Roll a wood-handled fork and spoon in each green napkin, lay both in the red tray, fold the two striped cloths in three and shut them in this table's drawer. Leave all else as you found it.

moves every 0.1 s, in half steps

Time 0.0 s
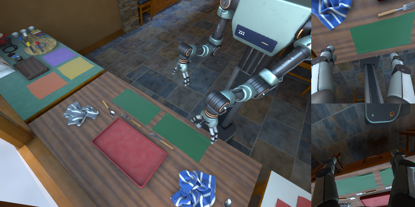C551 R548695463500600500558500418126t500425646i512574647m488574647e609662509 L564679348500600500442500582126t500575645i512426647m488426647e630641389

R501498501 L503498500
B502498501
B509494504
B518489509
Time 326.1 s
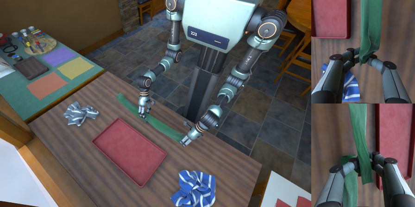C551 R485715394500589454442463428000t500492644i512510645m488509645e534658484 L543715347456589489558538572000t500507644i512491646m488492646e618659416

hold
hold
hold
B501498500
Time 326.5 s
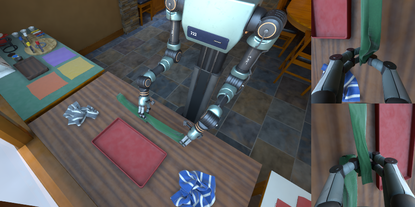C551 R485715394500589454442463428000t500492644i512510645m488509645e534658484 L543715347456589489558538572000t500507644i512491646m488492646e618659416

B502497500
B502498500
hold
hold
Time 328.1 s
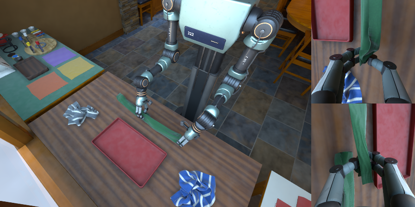C551 R481715394500589454442463428000t500492644i512510645m488509645e530658483 L539715347456589489558538573000t500507644i512491646m488492646e614659416

B503496500
B503497500
B503497500
B504496500
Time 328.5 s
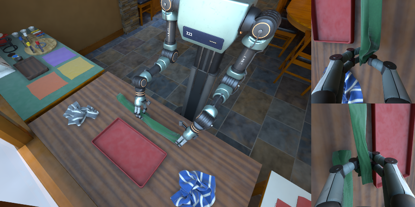C551 R479715394500589454442462428000t500492644i512510645m488509645e528658483 L537715347456589489558538572000t500507644i512491646m488492646e612659416

B504496500
B504496500
B504496500
B504495500
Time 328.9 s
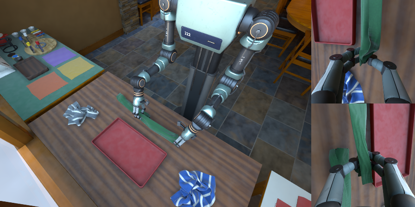C551 R476715393500589454442463428000t500492644i512510645m488509645e525658483 L534715347456589489558538572000t500507644i512491646m488492646e609659416

B504495500
B503496500
B504496500
B504496500
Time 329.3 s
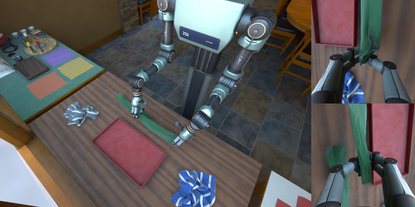C551 R474715393500589454442462428000t500492644i512510645m488509645e523658483 L532715347456589489558538572000t500507644i512491646m488492646e607659416

B504496500
B503496500
B503496500
B504496500
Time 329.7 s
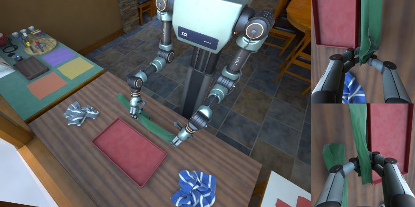C551 R472715393500589454442463428000t500492644i512510645m488509645e521658483 L530715347456589489558538572000t500507644i512491646m488492646e605659416

B504496500
B503496500
B503496500
B503497500
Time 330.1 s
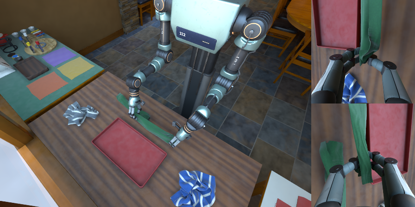C551 R469715393500589454442463428000t500492644i512510645m488509645e519658483 L527715346456589489558538572000t500507644i512491646m488492646e603659415

B503497500
B502497500
B502497500
B502498500
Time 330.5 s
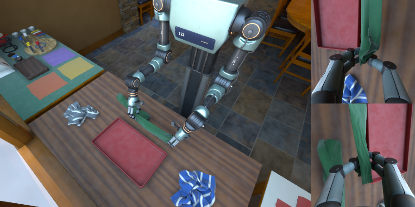C551 R468715393500589454442463428000t500492644i512510645m488509645e517658483 L526715346456589489558538572000t500507644i512491646m488492646e601659415

B502498500
B502498500
hold
B502499500
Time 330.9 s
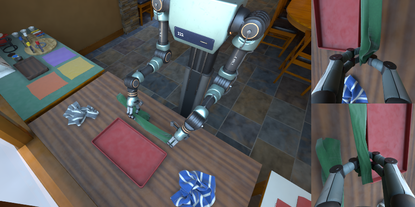C551 R467715393500589454442463428000t500492644i512510645m488509645e516658483 L525715346456589489558538572000t500507644i512491646m488492646e600659415

hold
B501499500
hold
hold
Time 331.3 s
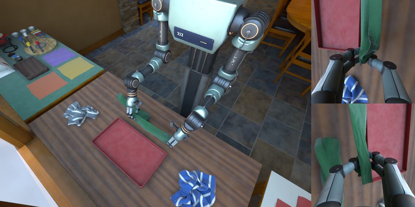C551 R467715393500589454442463428000t500492644i512510645m488509645e515658482 L525715346456589489558538572000t500507644i512491646m488492646e600659415

B501499500
B502497500
hold
hold
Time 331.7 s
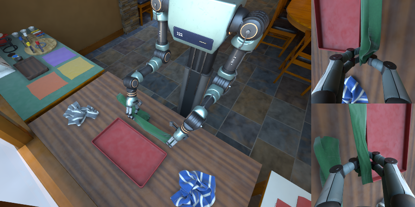C551 R466715393500589454442463428000t500492644i512510645m488509645e514658483 L524715346456589489558538573000t500507644i512491646m488492646e599659415

B501500500
hold
B501499500
hold
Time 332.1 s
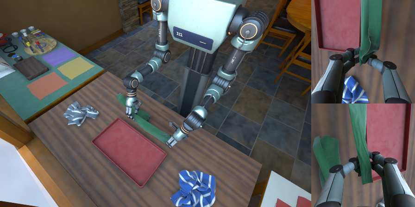C551 R466715393500589454442462428000t500492644i512510645m488509645e514658482 L524715346456589489558538572000t500507644i512491646m488492646e598659415

B501498500
B502498500
B503497500
hold
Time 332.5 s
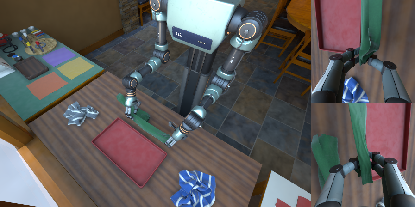C551 R464715393500589454442462428000t500492644i512510645m488509645e513658482 L522715346456589489558538572000t500507644i512491646m488492646e597659415

B502497500
B502497500
B503497500
B503497500
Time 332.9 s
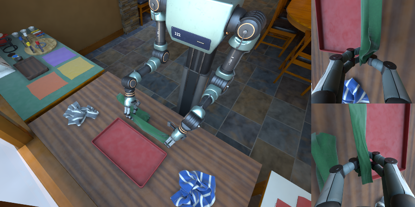C551 R463715393500589454442462428000t500492644i512510645m488509645e512658482 L521715346456589489558538572000t500507644i512491646m488492646e596659415

B503496500
B503496500
B504497500
B504496500
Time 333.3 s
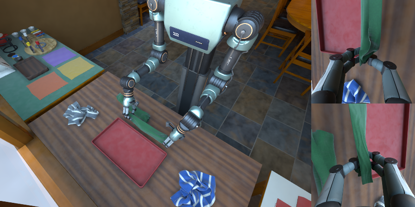C551 R461715392500589454442462428000t500492644i512510645m488509645e510658482 L519715346456589489558538572000t500507644i512491646m488492646e594659415

B504496500
B503496500
B504496500
B504495500
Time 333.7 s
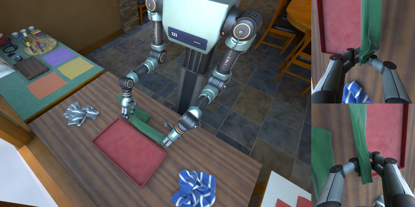C551 R458715392500589454442462428000t500492644i512510645m488509645e507658482 L516715346456589489558538572000t500507644i512491646m488492646e592659415

B504495500
B504496500
B504496500
B504496500
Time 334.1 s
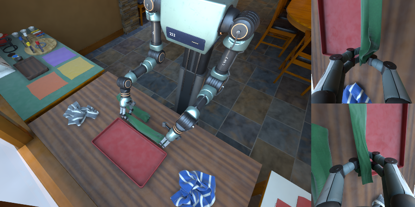C551 R456715392500589454442463428000t500492644i512510645m488509645e505658482 L514715345456589489558538572000t500507644i512491646m488492646e589659414

B503496500
B503496500
B503496500
B504496500
